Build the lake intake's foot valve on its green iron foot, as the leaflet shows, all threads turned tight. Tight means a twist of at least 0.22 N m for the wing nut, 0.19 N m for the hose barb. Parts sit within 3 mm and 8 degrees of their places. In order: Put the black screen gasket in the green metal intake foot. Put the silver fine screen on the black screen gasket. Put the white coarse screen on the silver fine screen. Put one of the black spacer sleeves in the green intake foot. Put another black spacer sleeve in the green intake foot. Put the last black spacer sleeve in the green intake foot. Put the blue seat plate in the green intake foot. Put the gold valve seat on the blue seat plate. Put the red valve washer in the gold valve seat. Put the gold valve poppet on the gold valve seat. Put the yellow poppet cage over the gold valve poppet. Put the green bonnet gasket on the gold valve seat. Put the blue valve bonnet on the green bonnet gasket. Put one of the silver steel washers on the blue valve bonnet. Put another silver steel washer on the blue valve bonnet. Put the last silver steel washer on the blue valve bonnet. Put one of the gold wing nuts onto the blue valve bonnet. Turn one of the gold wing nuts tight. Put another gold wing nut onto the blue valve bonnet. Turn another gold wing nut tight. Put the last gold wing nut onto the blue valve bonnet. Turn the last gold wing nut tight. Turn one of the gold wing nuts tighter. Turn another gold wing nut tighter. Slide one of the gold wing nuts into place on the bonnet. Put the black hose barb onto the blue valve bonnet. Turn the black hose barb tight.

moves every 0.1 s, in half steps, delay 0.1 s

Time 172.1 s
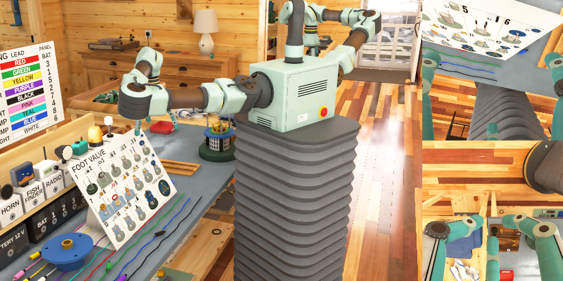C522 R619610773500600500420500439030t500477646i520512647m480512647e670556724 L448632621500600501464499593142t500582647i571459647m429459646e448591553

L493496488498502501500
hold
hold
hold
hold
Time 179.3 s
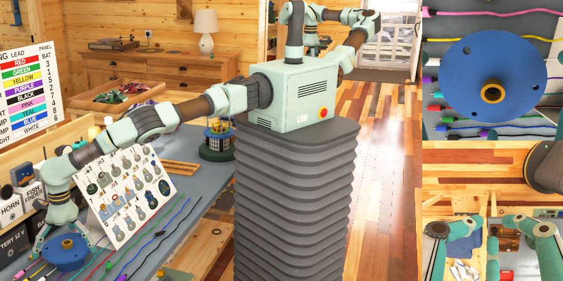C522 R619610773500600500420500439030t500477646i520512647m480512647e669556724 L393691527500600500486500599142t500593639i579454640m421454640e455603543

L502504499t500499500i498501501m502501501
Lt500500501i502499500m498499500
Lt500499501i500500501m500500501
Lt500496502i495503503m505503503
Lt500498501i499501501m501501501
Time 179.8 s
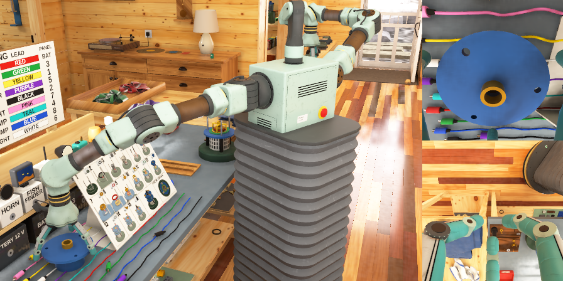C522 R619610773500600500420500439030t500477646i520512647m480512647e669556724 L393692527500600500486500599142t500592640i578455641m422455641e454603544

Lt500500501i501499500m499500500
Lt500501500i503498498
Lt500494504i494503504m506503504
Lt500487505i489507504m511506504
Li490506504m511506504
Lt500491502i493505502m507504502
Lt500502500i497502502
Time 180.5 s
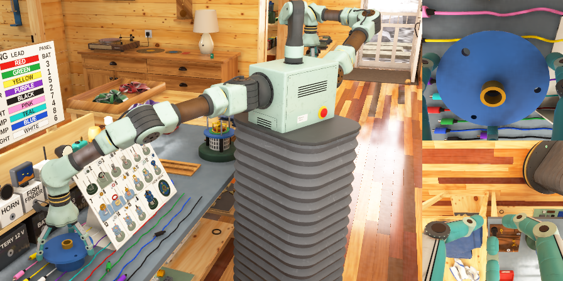C522 R619610773500600500420500439030t500477646i520512647m480512647e669556724 L393692527500600500486500599142t500580646i569460645m430460646e454603544

Lt500500501i486508505m514508505
Lt500491503i475514506m525515506
Lt500482504i468518504m532518505
L504492501i469516504
L504484501i470515504m530515504e507490490
L504468501i472514504m529514504e511486482
L502448499t500485504i474513504m527513504e517480476
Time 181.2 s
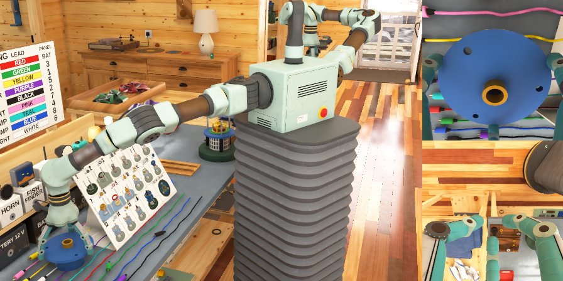C522 R619610773500600500420500439030t500477646i520512647m480512647e669556724 L393691527500600500486500599141t500582645i567463647m432463647e455602542

L502424501t500486504i475513504m526512505
L502394499t500487504i477512504m524512505
L502372499t500486504i478512504m523511504
L502358499i478511504
L502356499t500486504i479511504
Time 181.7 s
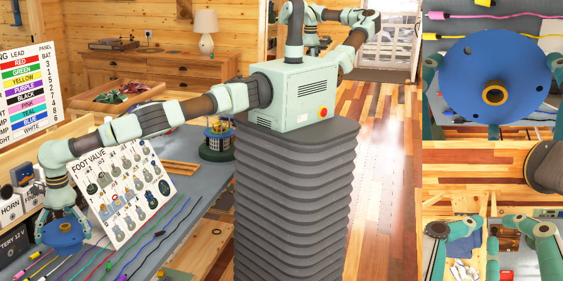C522 R619610773500600500420500439030t500477646i520512647m480512647e670556724 L393675527500600500486500599142t500582645i567463647m432463647e460598536

L502356501m522510504
L502356501
L502358501
L503358503e494462515
L507358506i479511504m521511504
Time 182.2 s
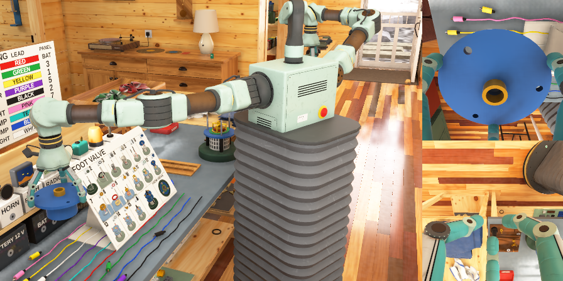C522 R619610773500600500420500439030t500477646i520512647m480512647e669556724 L393645527500600500486500599142t500582645i568463647m432463647e463589534

L516368525
L532382549500502500500
L548408579500506500500
L563440600500508500500
L569472612502510501500e535504466
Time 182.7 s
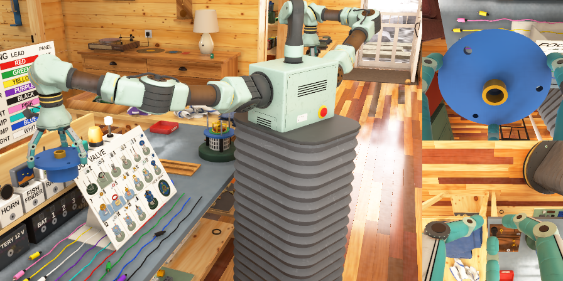C522 R619610773500600500421500439030t500477646i520512647m480512647e669556724 L397620534500600499487501599142t500582645i568463647m432463647e465578534

L574492617502510501500i480511504m520511504
L572502619502508501500
L573506619502508499500e509510490
L573506621502508499500e498510499
L573506621502510499500e485518508
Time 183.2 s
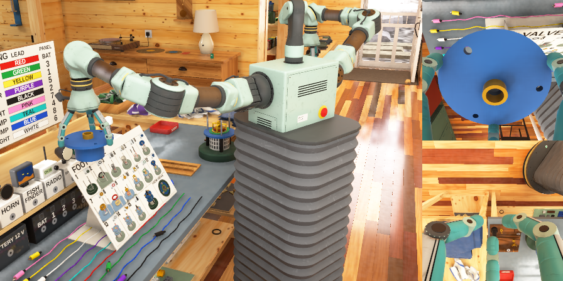C522 R619610773500600500420500439030t500477646i520512647m480512647e669556724 L412617561500600499494501600142t500582645i568463647m432463647e471580528

L573506621502510499500
L573506619502510499500
L572506619502510499500
L572506619502510501500
L572506619500508500500
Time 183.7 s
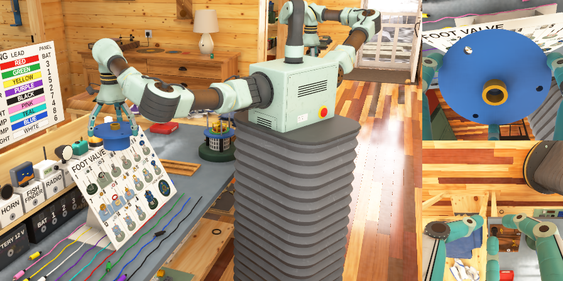C522 R619610773500600500420500439030t500477646i520512647m480512647e669556724 L427619587500600500501500600142t500582645i568463647m432463647e464585534

L572506619500508500500
L559504597501506498500t500485504i481511504m519511504
L537500559502506499500
L517498522502502499500
L506496502
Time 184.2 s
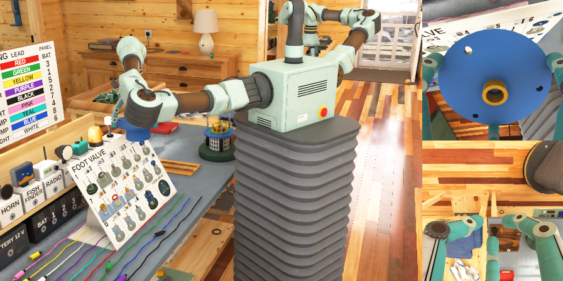C522 R619610773500600500420500439030t500477646i520512647m480512647e670556724 L439621607500600499507501600142t500582645i568463647m432463647e453592545

hold
hold
hold
hold
hold
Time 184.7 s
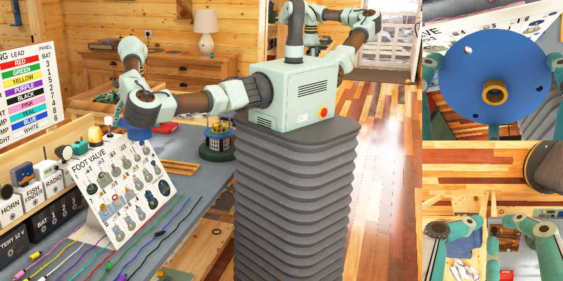C522 R619610773500600500420500439030t500477646i520512647m480512647e670556724 L439621607500600500506500600142t500582645i568463647m432463647e453592545

L501498498
Li482511504m518511504
hold
L503498497
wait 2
L525500536500504500500
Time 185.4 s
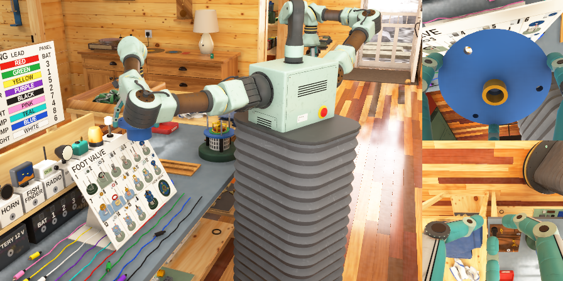C522 R619610773500600500420500439030t500477646i520512647m480512647e670556724 L439621607500600500506500600142t500582645i568463647m432463647e453592545

Re497500503 L548504577500506500500e446540584
Re497500503 L567506611500508500500e432538618
Re497500503 L571506621499510502500t500484505i483512504e437518630
L573504621499510502500e443506638
L572504617500510500500e453498638
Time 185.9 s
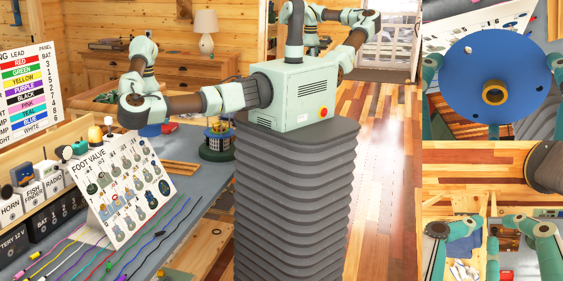C522 R619610773500600500420500439030t500477646i520512647m480512647e669556724 L448623623500600500510500599142t500582645i568463647m432463647e444597561

Re498498501 L573502615502510501500t500483504i481512504m519512504e465494640
Re496498501 L573504615502510499500t500482504i480512504m520513504e474488640
L572504617502508499500e484482639
L570504616501508498500e493476638
L570504618500508500500e501474638
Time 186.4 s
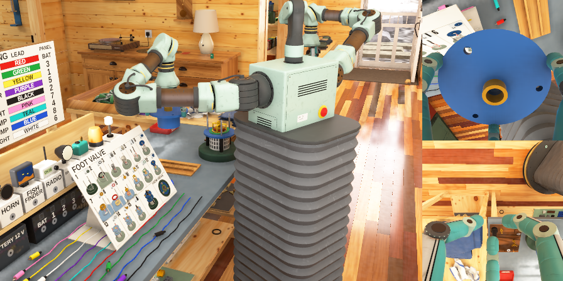C522 R619610773500600500421500439030t500477646i520512647m480512647e670556724 L464625651500600500518500598142t500582646i568463647m432463647e436594597

L570506616500510500500e512484643
L570506616502510501500t500484504i482512504m519512504e522488640
L570506616502510501500e530486634
L570506616502508501500e537490630
L570504616502508499500i483512504m518512504e545492626
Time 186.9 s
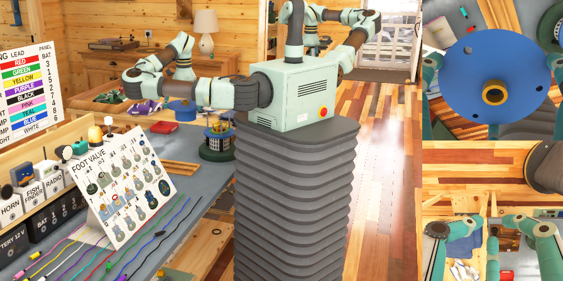C522 R619610773500600500420500439030t500477646i520512647m480512647e670556724 L477627674500600499524501597142t500582646i568463647m432463647e439591621

L568504616502508499500
L569506614502510501500
L569506614502510501500
L569504614502510501500
L568506616502510499500
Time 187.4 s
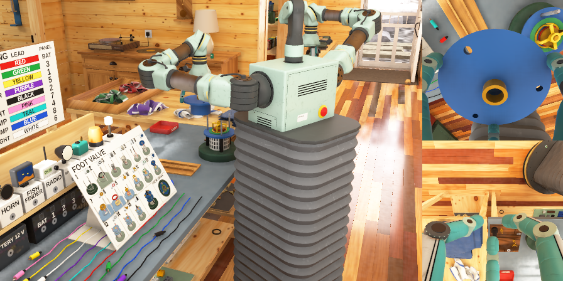C522 R620610773500600500421500439030t500477646i520512647m480512647e670556724 L492628700500600499530501595142t500582645i568463647m432463647e451589647

L569510614502508501500e587506601
L566524611502508501500e590516593
L561542603502508501500i483511504m517512504e590526585
L551566584502508499500
L536582561
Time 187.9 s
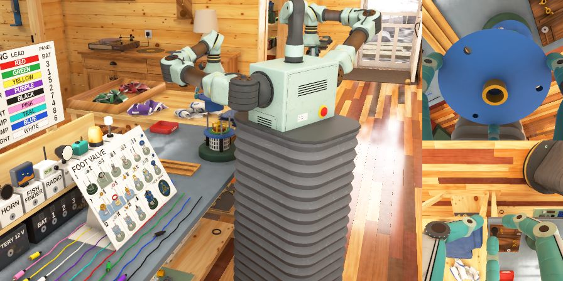C522 R620610774500600500421500439030t500477646i520512647m480512647e670556723 L508634727500600499537501593142t500582645i568463647m432463647e472592671

L522582533
L508570515
L501550502
L501530498
L501512496
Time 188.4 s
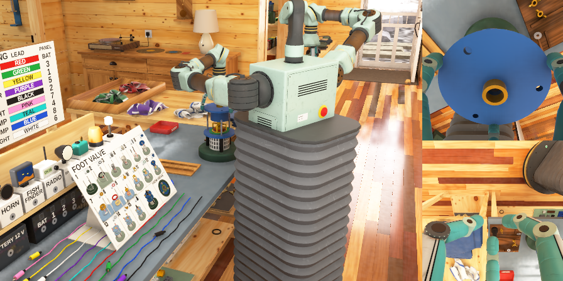C522 R619610773500600500421500439030t500477646i520512647m480512647e670556723 L511649734500600500538500592142t500582645i568463647m432463647e475600674

hold
hold
L499496496
hold
hold
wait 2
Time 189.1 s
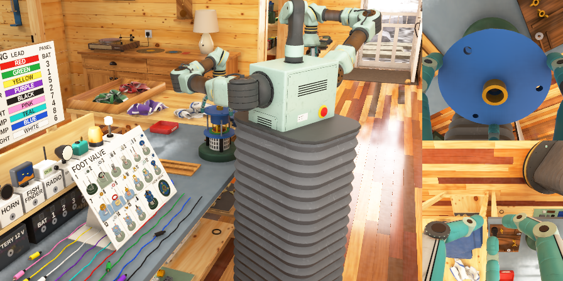C522 R620610773500600500420500439030t500477646i520512647m480512647e670556723 L512651734500600500539500592142t500582645i568463647m432463647e475602673

L500494494
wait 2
L499494496
hold
Li484511504m516511504
hold
L499494496500502500500
L496494493
L496496493
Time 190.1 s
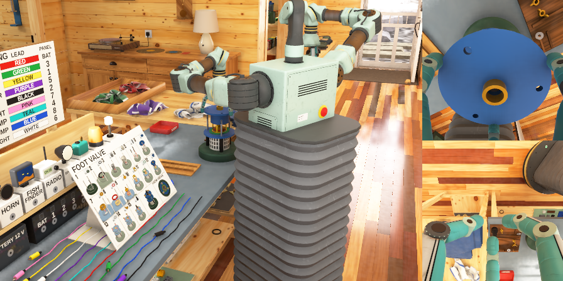C522 R620610773500600500420500439030t500477646i520512647m480512647e670556723 L512651733500600500539500592142t500582645i568463647m432463647e475602673

L496502493
L499506496
L499508496
L501508496
L501510496
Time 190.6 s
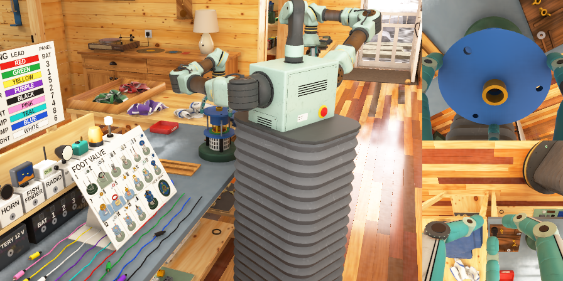C522 R620610773500600500420500439030t500477646i520512647m480512647e670556723 L511652733500600500539500592142t500582646i568463647m432463647e474603673

L499510496
L499510496
L499508496
L499508498
L501508498
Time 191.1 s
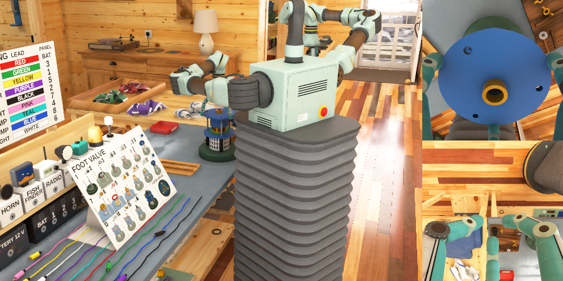C522 R620610773500600500420500439030t500477646i520512647m480512647e670556723 L511655732500600500539500592142t500582646i568463647m432463647e474605673

L501510498
L501510496
L499510496
L499508496
L499508496
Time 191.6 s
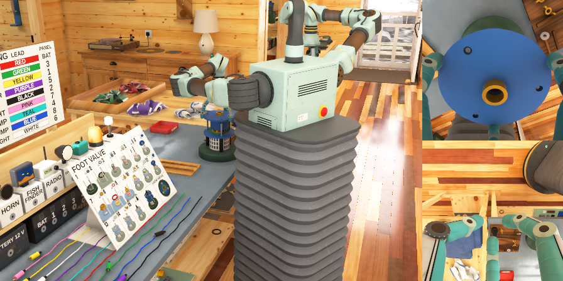C522 R620610773500600500420500439030t500477646i520512647m480512647e670556723 L511658733500600500539500592142t500582646i568463647m432463647e474607672

L499510496
L499510496
L499510498
L501508498
L501510498
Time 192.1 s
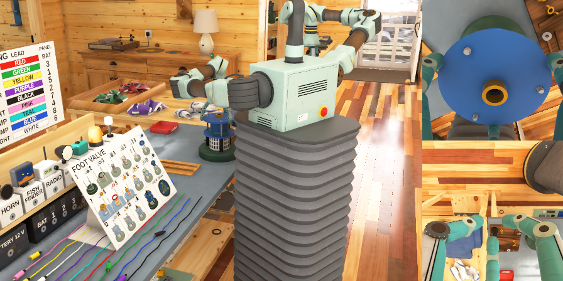C522 R620610773500600500421500439030t500477646i520512647m480512647e670556723 L511661733500600500539500592142t500582645i568463647m432463647e474608672

L501496496
L499486498
L499484496
hold
hold
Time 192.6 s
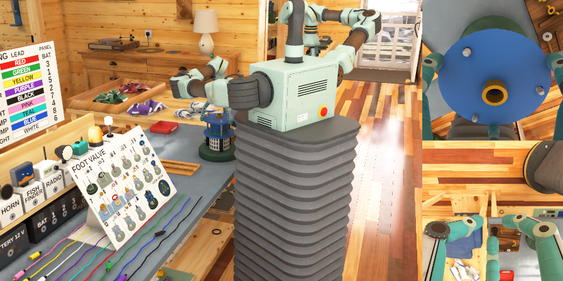C522 R620610774500600500420500439030t500477646i520512647m480512647e670556723 L511661733500600500539500592142t500582645i568463647m432463647e474608672

hold
hold
L501492498
hold
L501494496500502500500
L501498496
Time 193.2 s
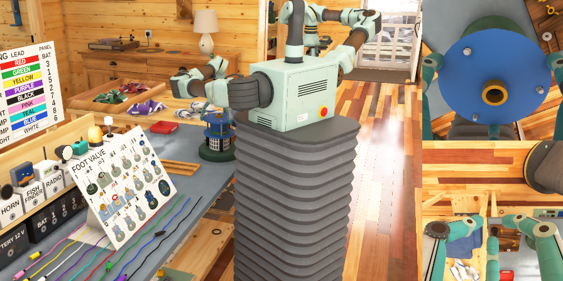C522 R620610773500600500420500439030t500477646i520512647m480512647e670556723 L511660733500600500539500592142t500582645i568463647m432463647e474608672

L499502496
L499504496
L499504496
L499504496
L501502496
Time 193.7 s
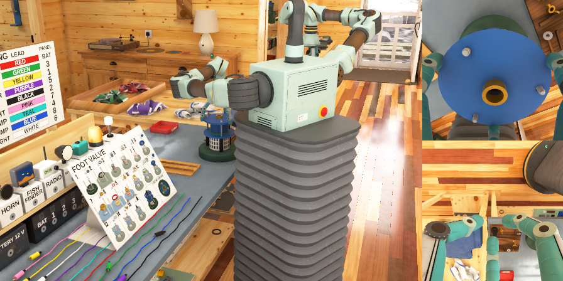C522 R620610773500600500420500439030t500477646i520512647m480512647e670556723 L511662733500600500540500592142t500582645i568463647m432463647e475608672

L501502498
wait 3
L499500496t500490503i491506503m510506503
L499496496t500498501i498501501m502501501
L499484496t500501500i501500500m499499500
L497466495t500503500i502499500m498499500
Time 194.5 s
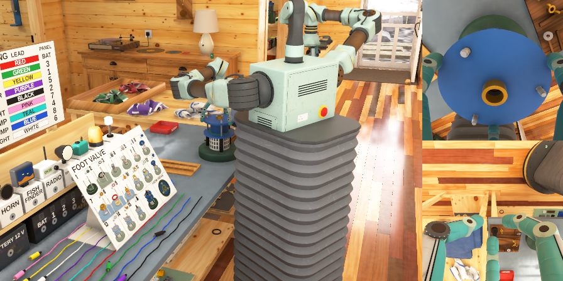C522 R620610773500600500420500439030t500477646i520512647m480512647e670556723 L511662733500600500540500592142t500582645i569462647m431463647e475609672

L486440485t500503499i503499500m497499500
L468420474t500505498i505496498m495497498
L444418457i506495497m494496497
L426422445i504496497m496496497
L413434435500500500500t500500499m498497498e433462439
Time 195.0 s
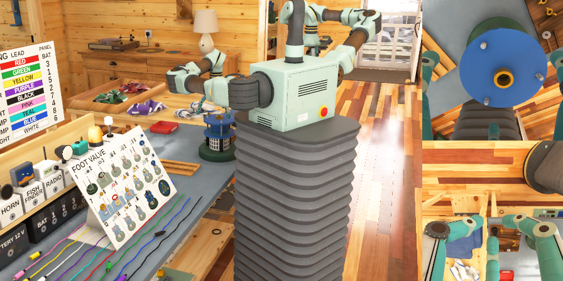C522 R620610773500600500420500439030t500477646i520512647m480512647e670556723 L507651729500600500540500592142t500588644i574459645m426460645e470601669

L408440431e434470433
L404448428e434470427
L404450428i500499500m500499500e439466424
L409452432e447464426
L418460439
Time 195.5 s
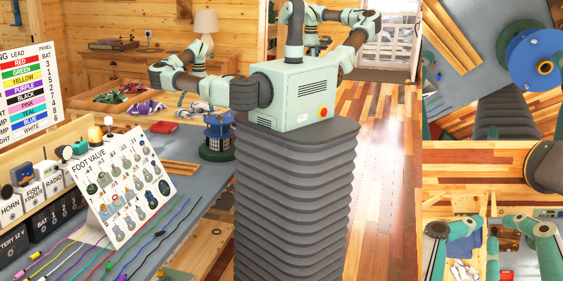C522 R619609773500600500421500439030t500477646i520512647m480512647e670555724 L485637714500600501540500592142t500588643i576456643m424456643e452591650

L434468449t500500501
L449472460
L467480472
L478486481
hold
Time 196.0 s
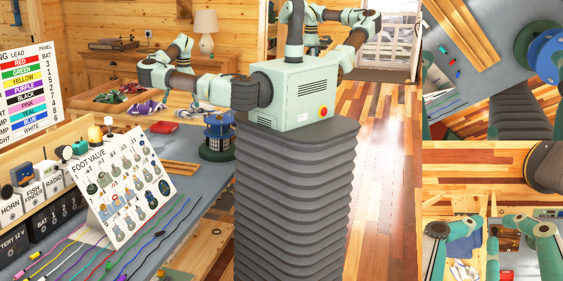C522 R620610773500600500420500439030t500477646i520512647m480512647e670556724 L473632706500600500540500592142t500588643i576456643m424456643e447588642

L495496494
hold
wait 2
B500500501
B500497507
B499493520
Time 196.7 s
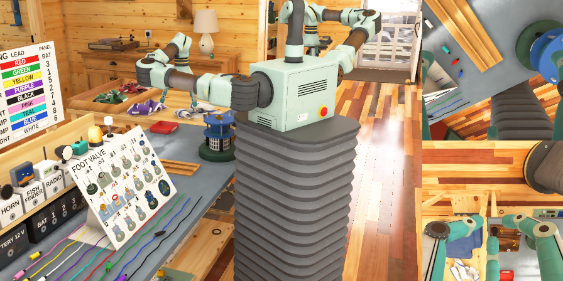C522 R619610773500600500421500439030t500477646i520512647m480512647e670556724 L472631704500600500540500592142t500588644i576456643m424456643e447587640

B498487535
B498482548
B498478559
B498476567
B497474572
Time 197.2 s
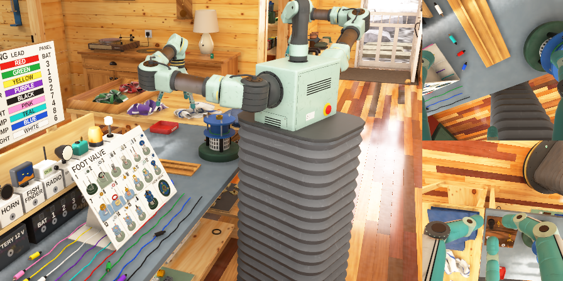C522 R602610783500600500432500427030t500477646i520512647m480512647e657556745 L467631691500600500524500597142t500588644i576456643m424456643e454587621

B497473574
B498473573
B498475569
B498478562
B498481552
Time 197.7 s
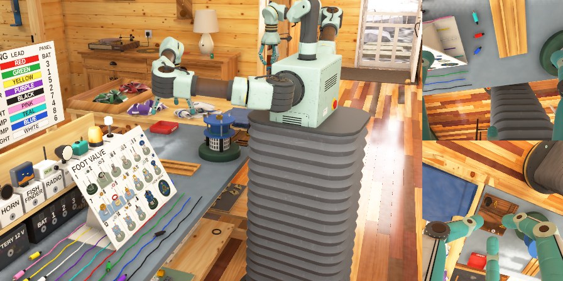C522 R573610792500600500451500413030t500477646i520512647m480512647e639556766 L465631670500600500501500600142t500588644i576456643m424456643e467587601

B498485539
B499491525
hold
hold
hold
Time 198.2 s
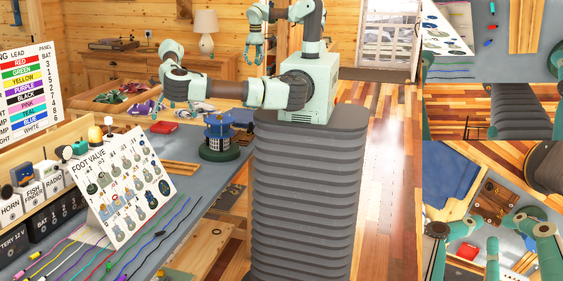C522 R557610794500600500463500407030t500477646i520512647m480512647e626555776 L465631660500600500488500599142t500588644i576456643m424456643e476587591

hold
hold
hold
hold
R503496497
